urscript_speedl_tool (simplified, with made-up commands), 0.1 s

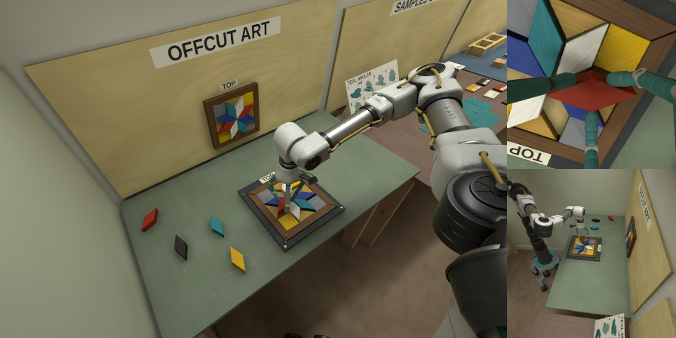R 82 709 497, 0 100 0, -90 0 -44, 41, tips 0 -25 199, 22 12 199, -25 15 200. Base. Camera 788, -4 73 68, 100 5 0

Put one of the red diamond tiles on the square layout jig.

speedl(in_tool([0.000, 0.000, 0.000, 0.00, 0.00, 0.00]), a=5)
rq_move(218)
set_thumb([0.000, 0.000, 0.000])
set_index([0.000, 0.000, 0.000])
set_middle([0.000, 0.000, 0.000])
set_base([0.000, 0.000, 0.00])
